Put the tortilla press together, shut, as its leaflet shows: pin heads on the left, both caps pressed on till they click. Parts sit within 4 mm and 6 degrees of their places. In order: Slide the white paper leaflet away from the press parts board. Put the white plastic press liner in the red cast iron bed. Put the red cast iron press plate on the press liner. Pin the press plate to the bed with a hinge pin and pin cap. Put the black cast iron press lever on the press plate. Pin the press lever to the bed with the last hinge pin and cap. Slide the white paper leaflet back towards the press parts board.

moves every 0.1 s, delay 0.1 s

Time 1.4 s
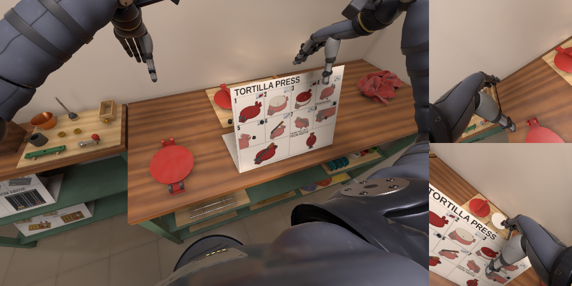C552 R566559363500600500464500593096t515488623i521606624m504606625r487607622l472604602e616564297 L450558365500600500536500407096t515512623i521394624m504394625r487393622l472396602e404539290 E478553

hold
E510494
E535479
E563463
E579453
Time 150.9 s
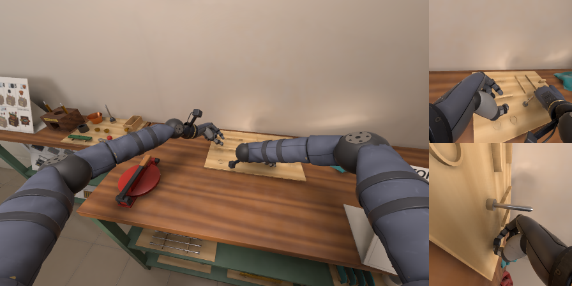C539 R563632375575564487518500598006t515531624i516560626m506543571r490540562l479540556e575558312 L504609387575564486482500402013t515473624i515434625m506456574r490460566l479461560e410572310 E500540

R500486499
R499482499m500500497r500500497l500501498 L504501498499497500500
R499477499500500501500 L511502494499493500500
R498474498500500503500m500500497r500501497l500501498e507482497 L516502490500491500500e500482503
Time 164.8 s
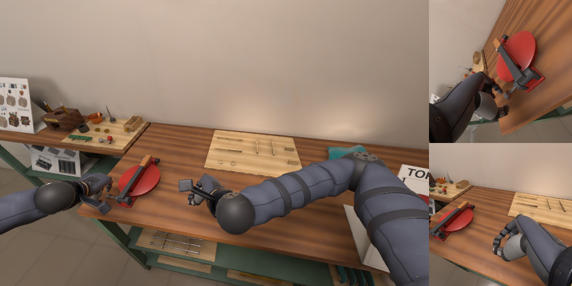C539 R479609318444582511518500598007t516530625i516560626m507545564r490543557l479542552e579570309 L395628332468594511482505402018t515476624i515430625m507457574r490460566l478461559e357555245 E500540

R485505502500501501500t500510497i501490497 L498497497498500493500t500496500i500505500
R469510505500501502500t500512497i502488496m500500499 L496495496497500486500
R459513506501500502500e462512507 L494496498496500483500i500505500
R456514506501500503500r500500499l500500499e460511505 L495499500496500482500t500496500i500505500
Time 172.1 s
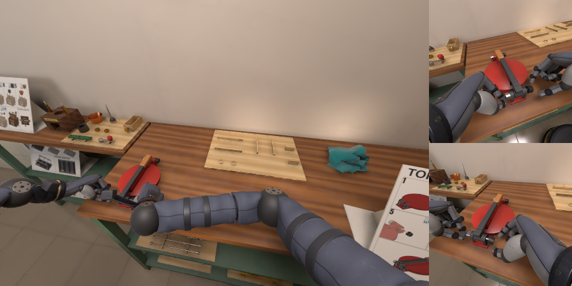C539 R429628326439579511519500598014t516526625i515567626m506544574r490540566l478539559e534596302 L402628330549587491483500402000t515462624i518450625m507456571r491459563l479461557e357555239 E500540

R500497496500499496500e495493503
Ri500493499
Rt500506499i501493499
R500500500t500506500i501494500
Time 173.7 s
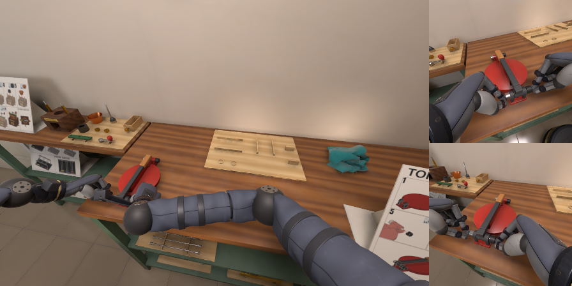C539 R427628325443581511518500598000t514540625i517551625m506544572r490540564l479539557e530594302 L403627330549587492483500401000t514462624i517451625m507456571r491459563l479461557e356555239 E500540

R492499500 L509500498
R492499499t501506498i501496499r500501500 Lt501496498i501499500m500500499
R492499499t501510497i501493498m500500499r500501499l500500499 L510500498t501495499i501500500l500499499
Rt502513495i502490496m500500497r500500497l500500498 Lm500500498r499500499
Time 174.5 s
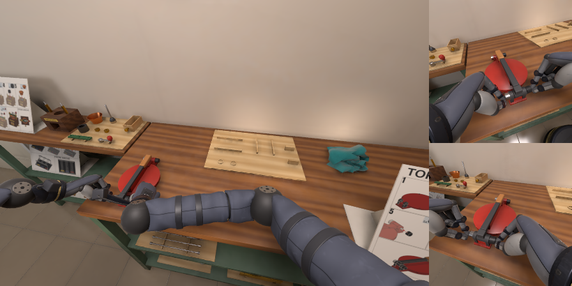C539 R426628326443582511519500598000t514541625i517551625m506544569r490541561l479540555e529593302 L402627330548587492484500401000t515462624i517451625m507456569r490459561l478460555e356555239 E500540

Rt502511497i502491497m500500497r500501497l500500498
R492499499m500500497l500500498 Li501500500
R495499498t502510497m500501498l500501498 L508500499
R500499498t502506498i501496499m500500501r500500501l500500501 L506500499
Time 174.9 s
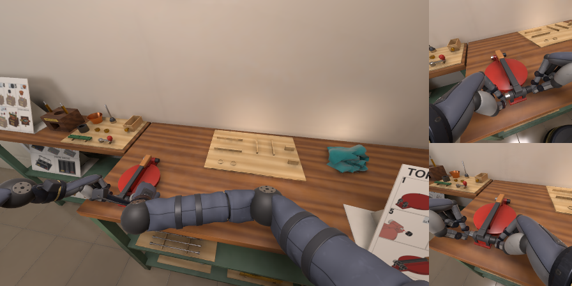C539 R426628326443582511519500598000t514541625i517551625m506544565r490542558l479541553e529594302 L403627330548587492484500401000t514462623i517451625m507456568r490459561l478460555e356555239 E500540

R504499497m500500504r500500503l500499503 L504500499
R507499497t502508497i501494498m500499505r500499504e507499503 L502500499i501499500r500499500
R507499499t502510497i501491497m500500502r500500502
R504499500t502511497i501490497m500500499r500500499l501500499
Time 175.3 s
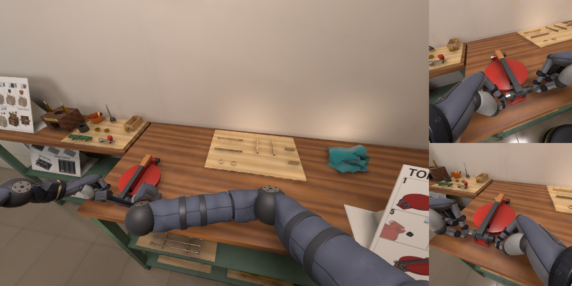C539 R428628325442581511518500598000t514542625i517552626m506543569r490541561l478540556e532593303 L402627330549587491483500401000t514462623i518451625m507456568r490459561l478460555e356555239 E500540

Rt502511496m500500497l501501498
Rt502510497m500500497r499501498
Ri502491497m500500499 L503499499
Rm500501499l500500499
Rt501504498i501496499m500501500
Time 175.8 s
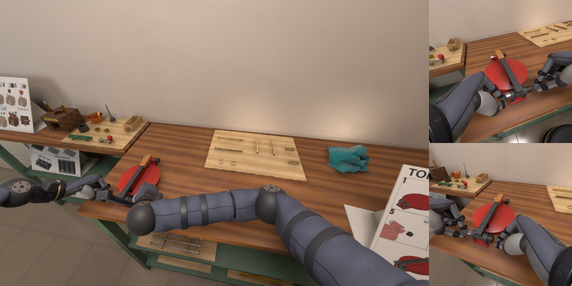C539 R428628325442581511518500598000t514542625i517552626m506544566r490542559l479541554e532593303 L402627330549587491483500401000t514462623i518451625m507456568r490459561l479460555e357555239 E500540

Ri500497499m500500502r500499502l500499501
Rt501504498m500499504r500499503l500499503
Rt501505498i500496499
Rr500500501
Ri501497499l501500500
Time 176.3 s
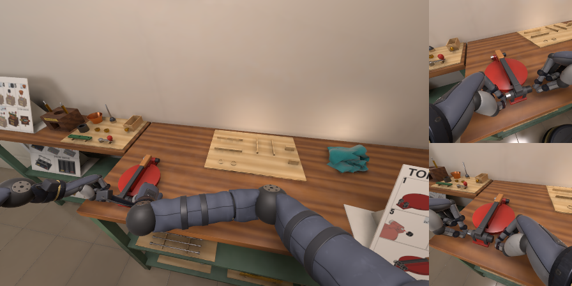C539 R428628325442581511518500598000t514541624i517552626m506543570r490541562l478540556e532593303 L402627330549587491483500401000t514462623i518451625m507456568r490459561l479460555e357555239 E500540

Rm500500499
Rr500500499l501500499
R501499498
R500499497l500501499
R498499497
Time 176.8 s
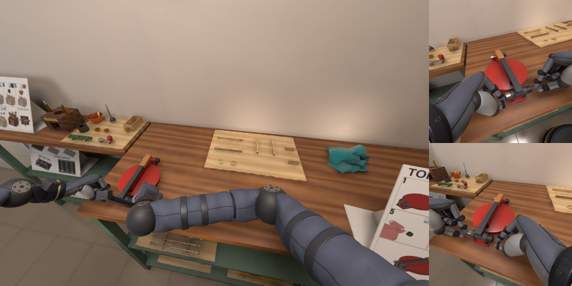C539 R428627324442581511518500598000t514541624i518552626m506543569r490541561l479540555e532594302 L402627330549587491483500401000t514462623i518451625m507456568r490459561l479460555e357555239 E500540

R496500499
R496500501m500501499 L504499499
R497499501t501504498 L505499499
R497499500 L506499499
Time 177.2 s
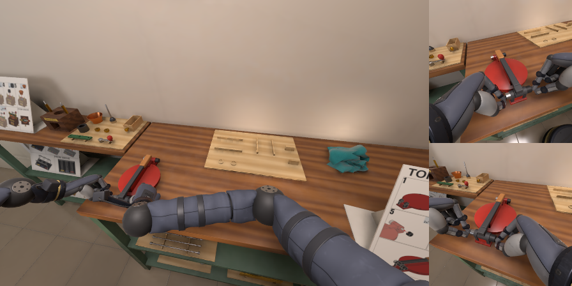C539 R427628324442581511518500598000t514541624i517552626m506544568r490541561l478540555e530594302 L402627330549587492483500401000t514462623i518451625m507456568r490459561l479460555e357555239 E500540

R496499500500500500500i501497499 L507499499
R494499500 L509500498
R492499500 L510500498
Lt500497499
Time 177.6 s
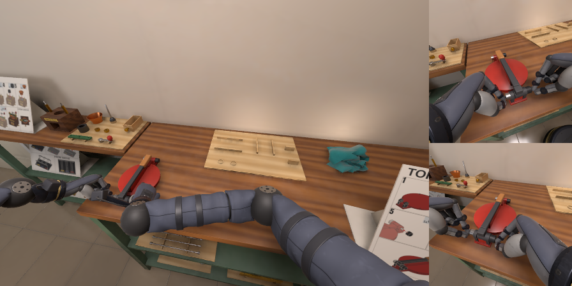C539 R426628325444582511519500598000t514540624i517550625m506544568r490541561l478540555e529593302 L402627330549587492484500401000t514462623i518451625m507456568r490459561l479460555e356555239 E500540

R491498499t501505498i501499499 L511501498
hold
hold
Rt501504499i501499500
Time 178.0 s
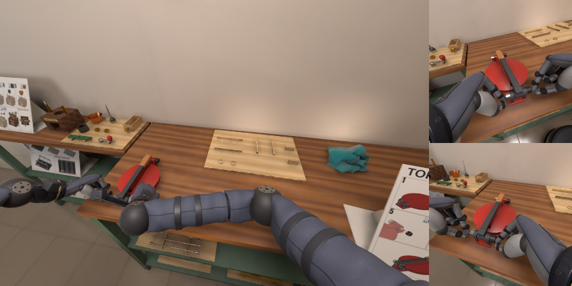C539 R426628325444582511519500598000t514540623i517551625m506544568r490541561l478540555e528593302 L402627330548587493484500401000t514462623i518451625m507456568r490459561l479460555e356555239 E500540

hold
hold
hold
R505497497t501503498i501500500 L497499500i501498500
R518492495t500496500i500507502m500499502r500500501l501499501e520499506 L484495502t500502499i500493501m500500501r500501501l500501501
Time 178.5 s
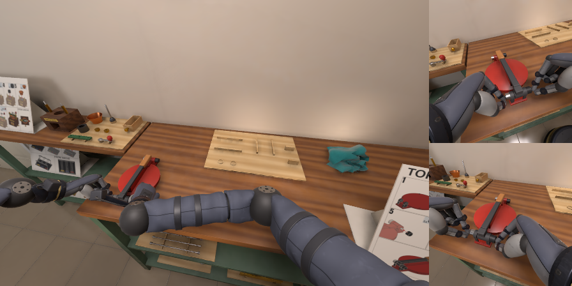C539 R426627325443582511519500598000t514540624i517551625m506544568r490541561l478540555e530594302 L402627330549587492484500401000t514462623i518451625m507456568r490459561l479460555e356555239 E500540

R524482497t500484501i499517502m500499505r500500502l501499503e522494509 L477482504t500510500i499483502m500500504r500500502l500500502
R521469497t500478501i498524501m500500506l501498503e517489510 L480470504t500514500i498482501m500500506r500500502l500500503
R517468497i498518499r500500502e512488509 L484469503i498483500r500500502
R513474498t501491500m500500502r500500502l500500502e508490507 L487474502t500505501i498492499r500500502
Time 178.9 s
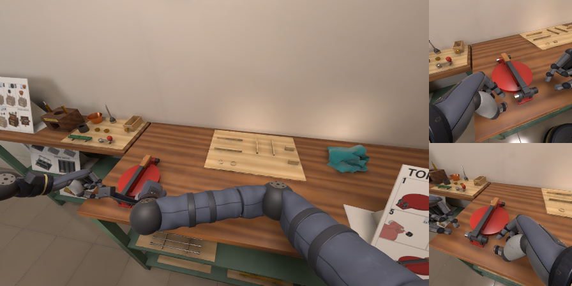C539 R434620323442581511518500598012t514528624i517566627m506543572r490541563l479539557e536591305 L395620331549587491482500402007t514470623i517439627m507457572r490459562l478460557e356555237 E500540

R507485499i499502499r500500502 L493485501r500500502l500500501
Rt501500500i500499500r500500502 Li499501500r500500502
Rt500501500 Lt501499500
Lt501499500r500501501l501501501
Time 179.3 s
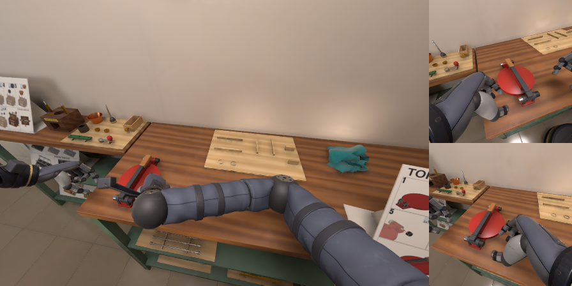C539 R438612322442581511518500598025t515519624i515575626m506543574r490541565l479539559e539588307 L391613332549587491482500402016t514475624i515431626m507456574r490459565l478460559e356555235 E500540

R502499501t500501500 L503500500i500499499
R515496508t500501500i499499499e516493506 L517499500498499499500
R530492515e531488509 L535497499496498498500i500499500
R543488521t500501500e544488508 L550495499495497497500
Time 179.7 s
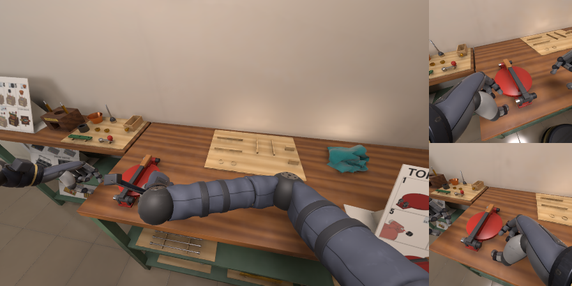C539 R444611326443581511518500598023t515520624i515573625m506543574r490541566l479539559e546586309 L399612332551585489484497401016t515474624i515431625m507456574r490460566l479461559e357555237 E500540

R550486525e551489504 L558494499495496497500
R552485526e554489500 L561494499494496497500
R552485526e555488496 L561494498494495496500
R553485526e554487492 L561495498494495495500
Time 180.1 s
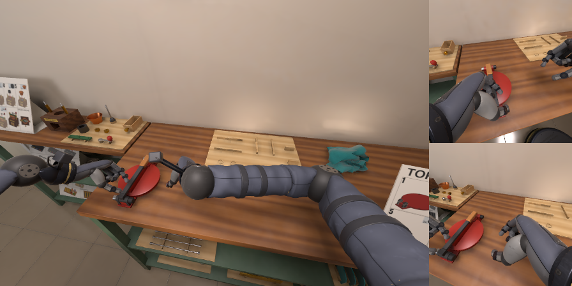C539 R467604337442581511518500598023t515521624i515573625m506543574r490541566l479539559e569581309 L425610331556582485490489401016t515474624i515431626m507456574r490460566l479461559e357554245 E500540

R554485525e553486488 L561495498494496496500e506492537
R555485521e553487483 L561494499494496496500
R557486514e552486478 L561494499494495496500t500499500
R557487501e552486472 L562495498493495496500
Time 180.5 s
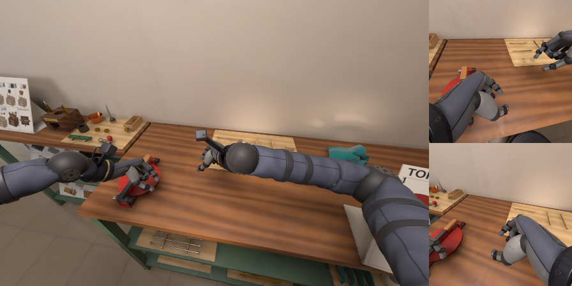C539 R491598345442581511518500598023t515521624i515573625m506543574r490541566l479539559e593575301 L453607329561577481495481402016t515474624i515431626m507456574r490460566l479461559e361550263 E500540

R557488489e553487465 L561494498493495496500
R556489481e551487459 L561495497494495495500
R555490476e547486453 L561495498494495495500
R554491474499500500500e545483446 L561494498494495496500
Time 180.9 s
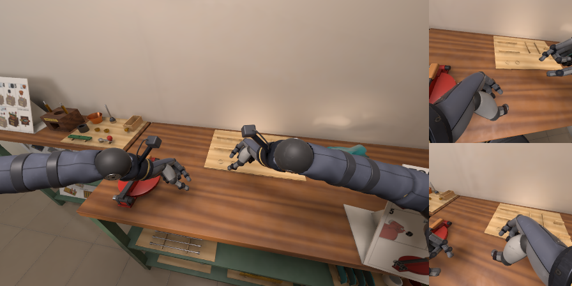C539 R516593338442581511518499598023t515521624i515573625m506543574r490541566l479539559e615569283 L480605328567571478500471404015t515474624i515431626m507456574r490460566l479461559e374548286 E500540

R554492474e541479439 L561494498494495496500
R554492474e537476431 L561495498494495496500
R554491474 L561495498494495496500
R555490474 L560495498494496496500
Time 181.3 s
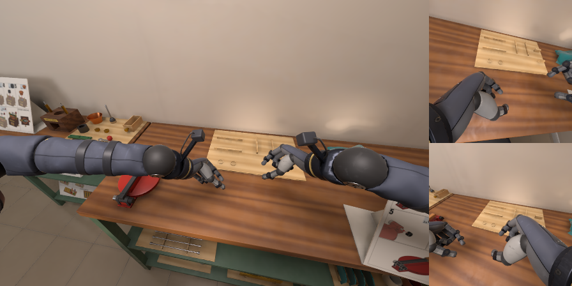C539 R540589326442581511518500598023t515521624i515573625m506543574r490541566l479539559e631559253 L508603327573565477505462408015t515473624i515431626m507456574r490460566l479461559e395550305 E500540

R555490474 L560495498494496496500
R554491474 L558494498494496496500
R554491474e491474425 L554495498494496496500e551503518
R552491475t500501500e485482435 L545496498496496497500e544500512
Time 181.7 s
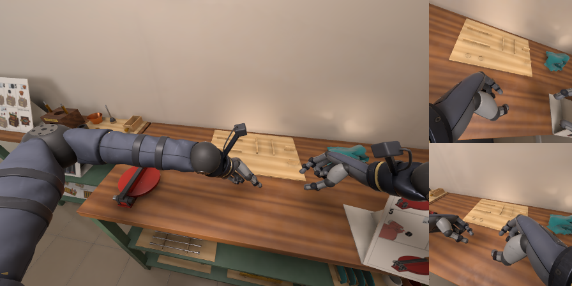C539 R564585314442581511519500598023t515521624i515573625m506543574r490541566l479539559e632545217 L534600326577558475507453412015t515473624i515431626m507456574r490460566l479461559e419553315 E500540

R548491477e484491445 L535497499497497498500e534502508
R540493481 L519498499e518502504
R531495485 L505499500499499499500e505501501
R516497492 Le499500500
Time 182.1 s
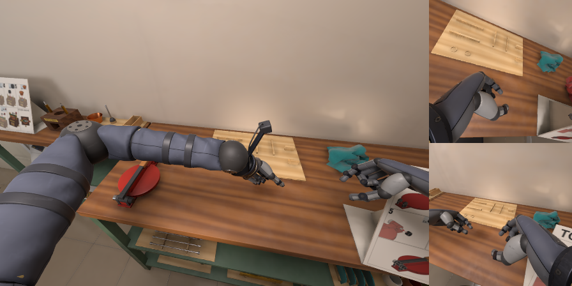C539 R582582306442581511519500598022t515521624i515573625m506543574r490541566l479539559e625543198 L544599325579556476509450414015t515473624i515431626m507456574r490460566l479461559e428553317 E500540

R504499498
hold
hold
hold
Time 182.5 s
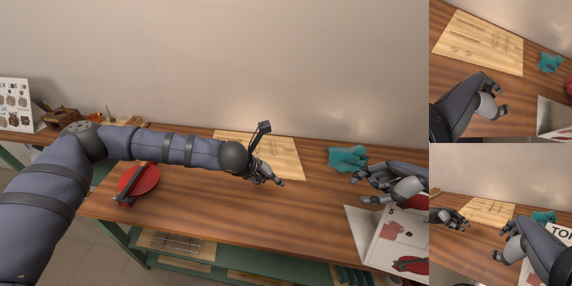C539 R584582305442581511518500598022t515521624i515573625m506543574r490541566l479539559e625543197 L544599325579556476509450414015t515473624i515431626m507456574r490460566l479461559e428553316 E500540

hold
L499500500
hold
L499500500
L499500500
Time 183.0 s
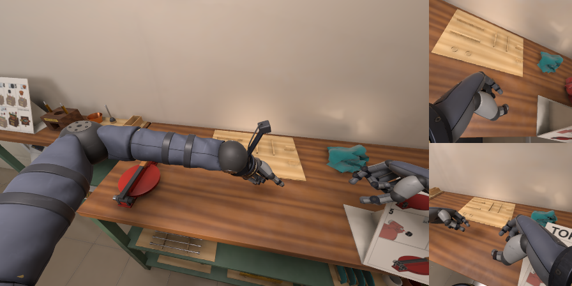C539 R584582305442581511518500598022t515521624i515573625m506543574r490541566l479539559e625543197 L543599325579556476509450414015t515473624i515431626m507456574r490460566l479461559e428553316 E500540

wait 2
B500500497
B500500485
B500500469
R502500498 L502500499 B500500454
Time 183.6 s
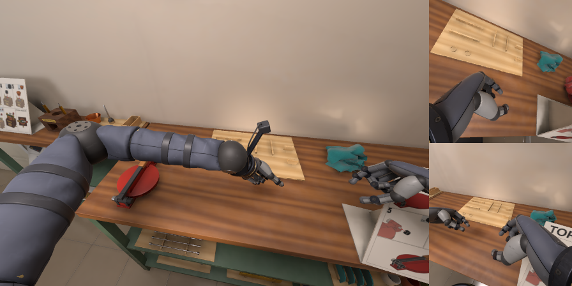C539 R584581305442581511518500598022t515521624i515573625m506543574r490541566l479539559e625543195 L544599325579556476509450414015t515473624i515431626m507456574r490460566l479461559e430553317 E500540

B500500442
B500500435
R500499499 B500500432
B500500433
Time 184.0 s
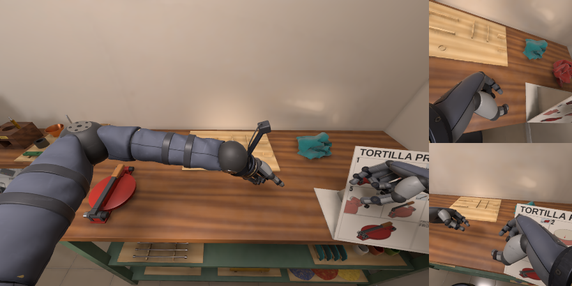C539 R584582305442581511518500598022t515521624i515573625m506543574r490541566l479539559e624543193 L544599325579556476509450414015t515473624i515431626m507456574r490460566l479461559e430553318 E500540

B500500438
B500500448
B500500460
R499500501 B500500475
